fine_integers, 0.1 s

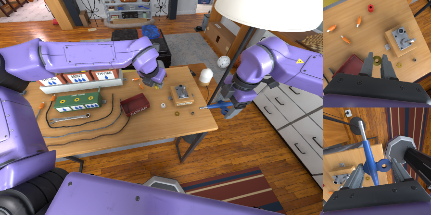R 447 -158 139, 0 0 -100, -94 -34 0, 70. L 533 121 132, 40 -13 -91, -29 -96 0, 23. Base. Head 10 54. Camera 142 43 514, 57 8 -82, 17 -99 2
44700,-15779,13914,-25712,18011,30,6989,53274,12063,13180,29710,-4459,6581,2343,0,0,0,1667,9415

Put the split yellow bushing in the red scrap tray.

44659,-15781,13967,-25712,18008,12,5963,50614,19080,12077,30197,-2521,6685,8,-4,0,-4,1665,9412
